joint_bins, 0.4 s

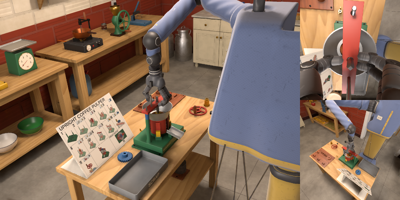R joints 103 41 -119 126 -68 -3 -5, 593 -196 232, -1 0 -100, -100 5 1, 34, tips 0 -29 158, 15 28 160, -15 28 160. Torso joints 806. Base. Camera -177 1094 1057, 47 -75 -47, -86 -50 -6

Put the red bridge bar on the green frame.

128 128 128 128 128 128 128 71 128 117 131 128 137 130 128 137 130 128 128 128 128
